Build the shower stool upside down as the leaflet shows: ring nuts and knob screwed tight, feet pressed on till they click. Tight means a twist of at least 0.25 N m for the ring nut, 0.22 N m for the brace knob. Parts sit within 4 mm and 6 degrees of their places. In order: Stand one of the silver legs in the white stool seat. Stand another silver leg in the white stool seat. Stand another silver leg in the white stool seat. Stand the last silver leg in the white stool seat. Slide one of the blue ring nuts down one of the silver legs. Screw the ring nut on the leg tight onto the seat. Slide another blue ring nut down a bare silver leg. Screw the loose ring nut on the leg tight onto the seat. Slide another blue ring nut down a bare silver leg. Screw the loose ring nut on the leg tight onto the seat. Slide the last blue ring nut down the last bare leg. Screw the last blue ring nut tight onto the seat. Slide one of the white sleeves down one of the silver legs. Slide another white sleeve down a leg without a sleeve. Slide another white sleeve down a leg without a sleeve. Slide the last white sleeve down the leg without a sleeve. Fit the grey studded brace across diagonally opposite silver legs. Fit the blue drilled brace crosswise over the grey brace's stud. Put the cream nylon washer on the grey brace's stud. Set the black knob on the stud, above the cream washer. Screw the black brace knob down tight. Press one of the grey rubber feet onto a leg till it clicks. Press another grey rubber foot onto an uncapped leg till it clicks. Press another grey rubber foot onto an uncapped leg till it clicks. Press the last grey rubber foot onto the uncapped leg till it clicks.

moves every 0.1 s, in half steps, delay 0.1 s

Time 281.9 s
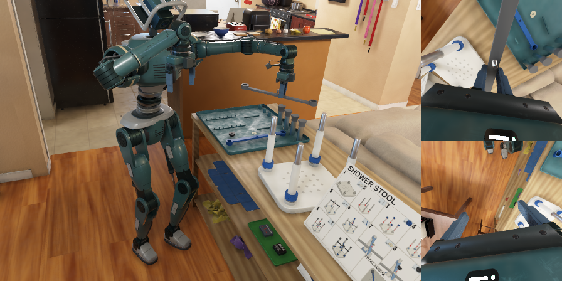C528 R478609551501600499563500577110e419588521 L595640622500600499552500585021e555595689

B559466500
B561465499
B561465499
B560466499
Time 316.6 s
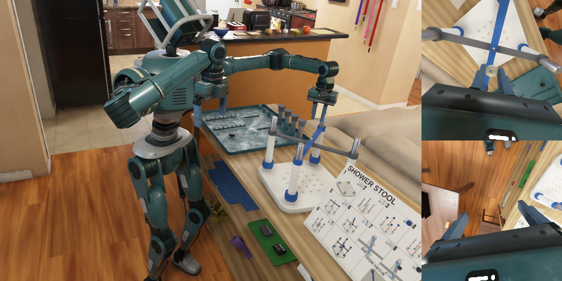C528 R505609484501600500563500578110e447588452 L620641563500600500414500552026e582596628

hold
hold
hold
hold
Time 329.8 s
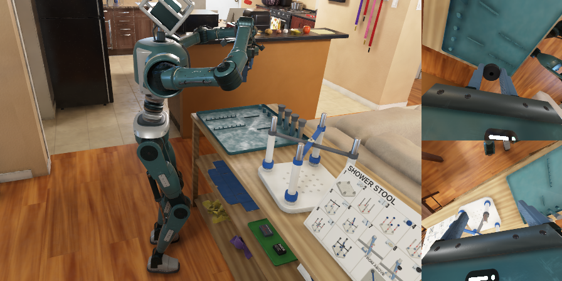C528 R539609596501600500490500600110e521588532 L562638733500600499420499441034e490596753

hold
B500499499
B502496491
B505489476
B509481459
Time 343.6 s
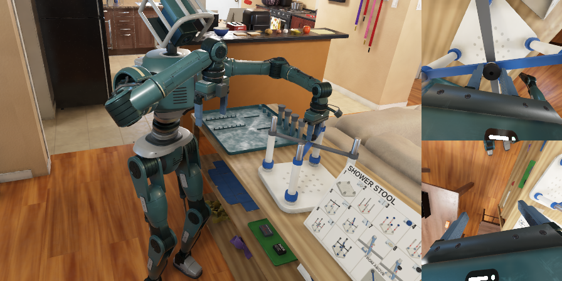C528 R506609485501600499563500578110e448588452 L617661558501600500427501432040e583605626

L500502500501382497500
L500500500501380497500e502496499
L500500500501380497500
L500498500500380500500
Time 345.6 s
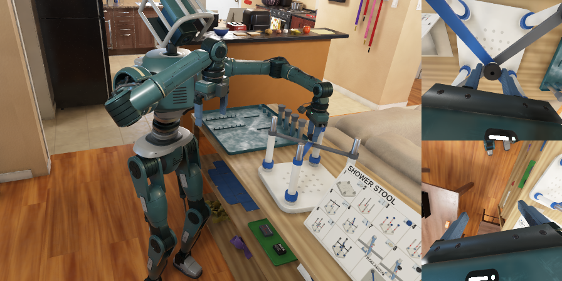C528 R506609485501600499563500578110e448587452 L617660558499600499476501597041e583605626

L500500500500480500493
L499500498500542500500e502494499
L499502498498590501500
L501502497498614501500
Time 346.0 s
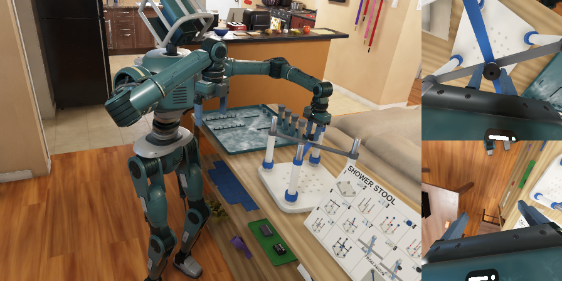C528 R506609485501600499563500578110e448588452 L616660558499600499457500590035e583605626

L502502499498620501500
L503500496498618501497e502496495
L501500497499620503500
L502500495498620501496
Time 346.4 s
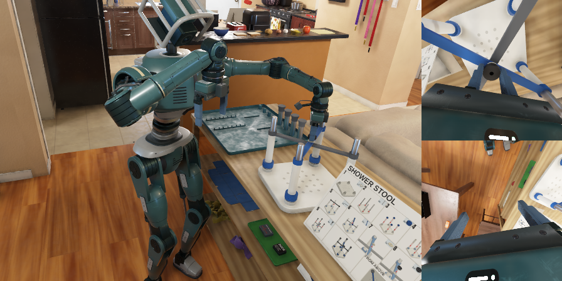C528 R506609485501600499563500578110e448587452 L616661559499600500546501589034e583605626

L502500495498620501509
Re498500501 L502500495496618502490e501496497
L500500496497620504509
L499500494498622501500
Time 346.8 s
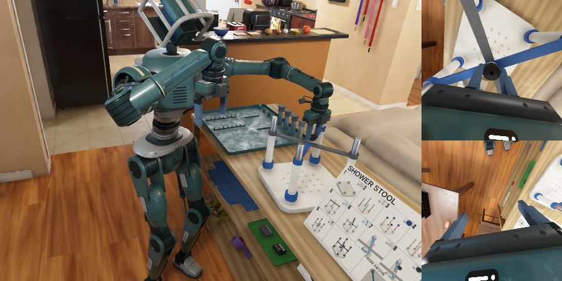C528 R506609485501600499563500578110e448587452 L617661559499600501597500525034e583605625

L499502494499620503490
L500502496497620504509e502498499
L498500496497620504500
L498500496499620503500
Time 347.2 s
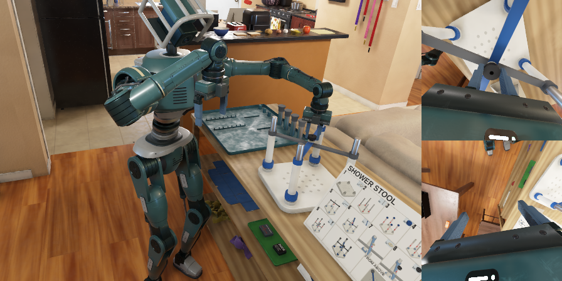C528 R506609485501600499563500578110e448587452 L617661559500600501583501444035e583605625

L498500496498618501500
L500500496498618501500e501498502
L500500496498620501500
L500500496498620501500
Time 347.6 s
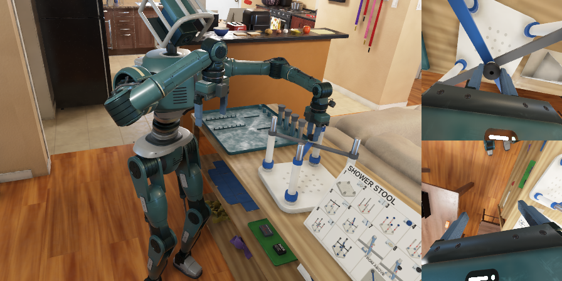C528 R506609485501600499563500578110e448587452 L617661558501600501524501403035e583605626

L500500496499620503500
L500500496499618503500e501496502
L500500496498610501500
L500502496498572501500
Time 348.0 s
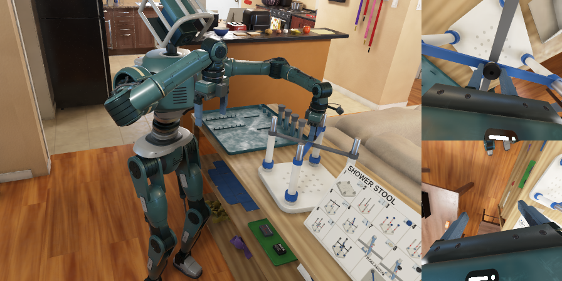C528 R506609485501600499563500578110e448587452 L617661558501600501444501417035e583605626

L498502496498532501500
hold
hold
hold
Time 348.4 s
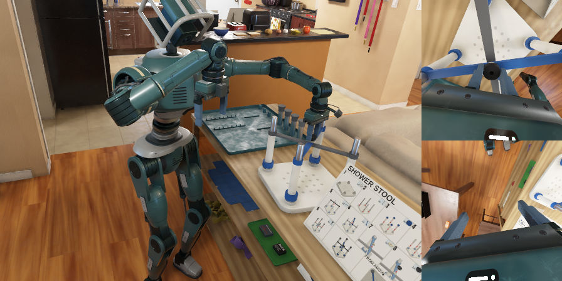C528 R506609485501600499563500578110e448587452 L617661558501600500420501439035e583605626

L498500496500454500515
L499500498500406500507
L499500498499382498500e502498499
L500502500501382497500
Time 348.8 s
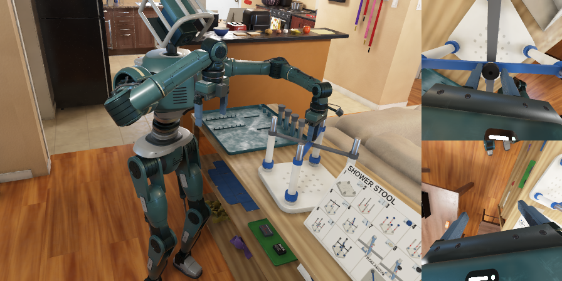C528 R506609485501600500563500578110e448587452 L617661558501600500443500418042e583606626

L500500500502382499500
L500500500502384499500e503498496
L500500500501382497500
L500500500501380497500
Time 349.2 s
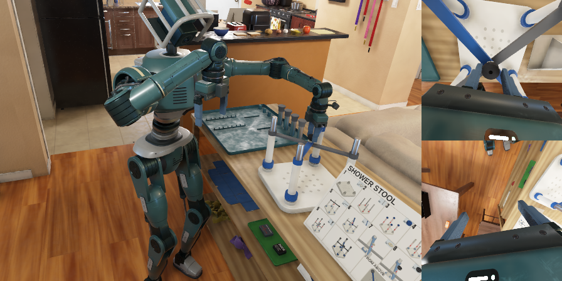C528 R506609485501600500563500578110e448587452 L617661558501600501523501403042e583605625

L500500500500380500500e502498499
L500500500500384500500
L500500500502382499500
L498500501502382499500
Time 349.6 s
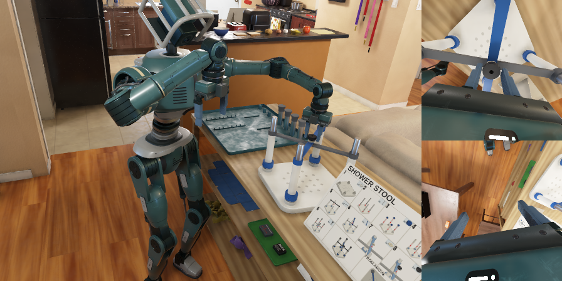C528 R506609485501600499563500578110e448587452 L617661558500600501588500453042e584605625

L500500500501382497500e501498502
L500500500502382499500
L500500500500384500500
L500500500500382500500e501498502
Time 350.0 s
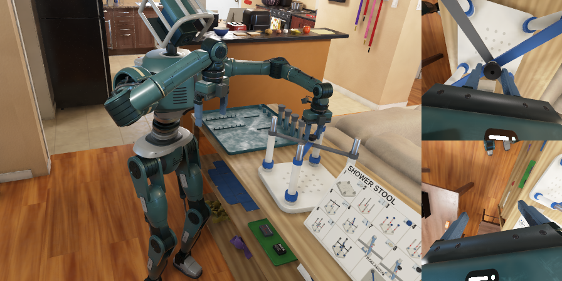C528 R506609485501600500563500578110e448587452 L617661558499600501594500534042e584605625

L500500500501382497500
L500500500501382497500
L500500500502382499500e502500504
L500500500500384500500
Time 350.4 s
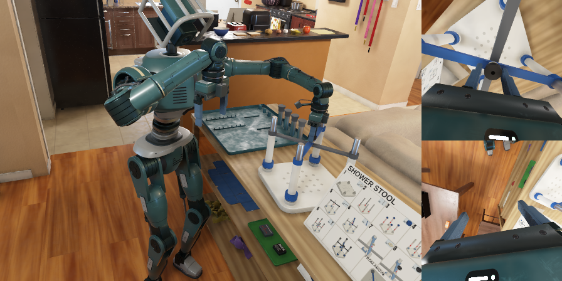C528 R506609485501600499563500578110e448587452 L616661558499600500537501593042e583605626

L500500500502384499500
L500500500502390499500e500498504
L500500500500428500500
L500500500499480498492
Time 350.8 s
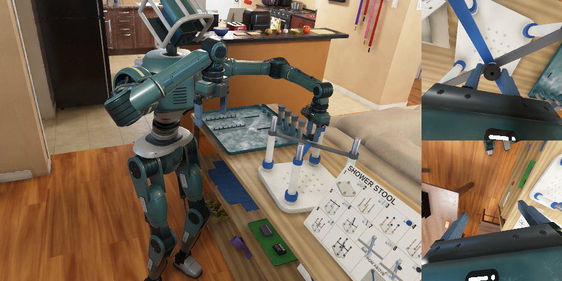C528 R506609485501600500563500578110e448587452 L616661558499600499457500590042e583605626

L500500500500542500500
L500500500500590500500
L501500497498614501500e503498496
L501500497498620501500
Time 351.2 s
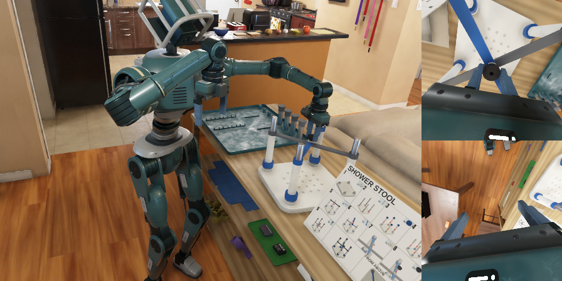C528 R506609485501600499563500578110e448587452 L616661558499600499485501599035e583605626

L501500497499618503500
L503500496499618503500
L502500495498622501500e503496496
L502500495496622502500
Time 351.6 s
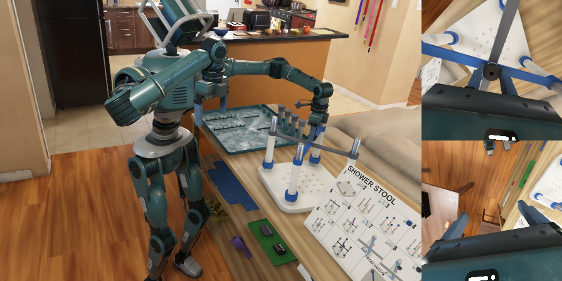C528 R506609485501600499563500578110e448587452 L616661559498600501554500584035e583606625

L502500495496622502500
L500500496496620502500
L499500494498620501500e502498499
L499500494498620501500
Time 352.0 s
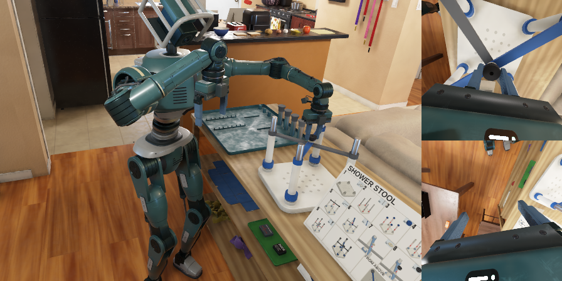C528 R506609485501600499563500578110e448587452 L617661559500600501600500504035e583606625

L499500494497618504500
L499500494497620504500e501498502
L497500495499622503500
L497500495498620501500
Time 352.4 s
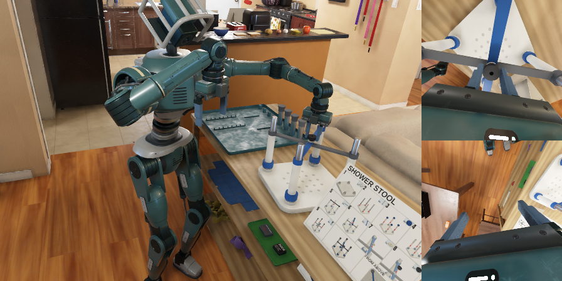C528 R506609485501600499563500578110e448587452 L617661559500600501577501436036e584605625

L497500495497620504500
L498500496497620504500e501498502
L498500496499620503500
L498500496498620501500
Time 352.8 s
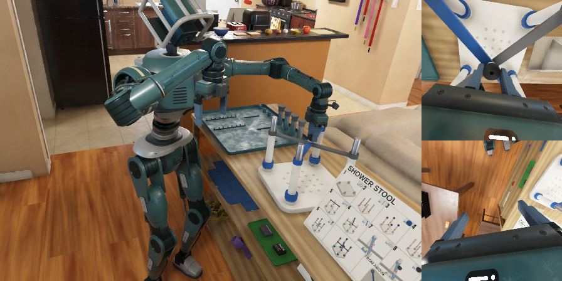C528 R506609485501600499563500578110e448587452 L617661558501600501493501400035e583605626

L498500496498620501500e500500504
L498500496498612501500
L498500496499570503500
L498500496499528503500
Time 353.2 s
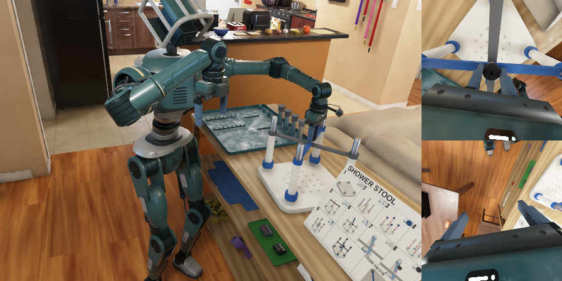C528 R506609485501600499563500578110e448587452 L617661558502600500424501435035e583606626

L498500496498506501500
hold
hold
L499500498500452500506
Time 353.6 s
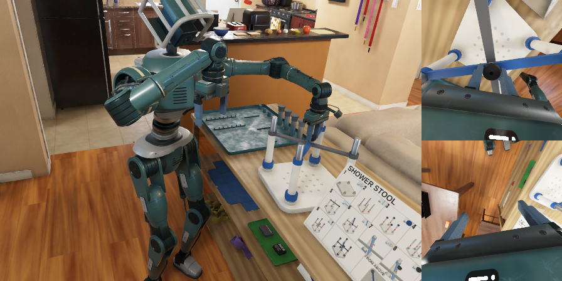C528 R506609485501600499563500578110e448587452 L617661558502600500420501440035e583606626

L499500498500406500500e502496499
L500500500500384500500
L500498500501384497500
L500500500502384499500
